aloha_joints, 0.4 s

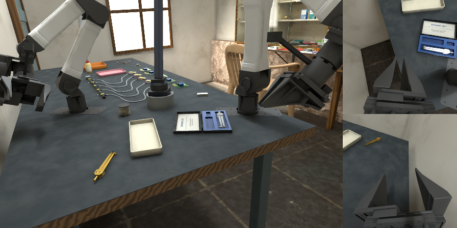R joints -46 -34 158 34 30 85, 286 -288 122, 75 48 -46, 66 -61 44, 75. L joints -45 -1 129 72 50 43, 260 314 103, 27 -64 -72, -96 -17 -21, 18. Camera 815 213 298, -91 -20 -37, -18 98 -7
[-0.789, -0.020, 2.249, 1.263, 0.873, 0.743, 0.24, -0.795, -0.589, 2.765, 0.585, 0.516, 1.484, 1.00]

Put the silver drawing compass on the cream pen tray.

[-0.675, -0.056, 2.229, 1.285, 0.973, 0.607, 0.24, -0.795, -0.589, 2.765, 0.585, 0.516, 1.484, 1.00]
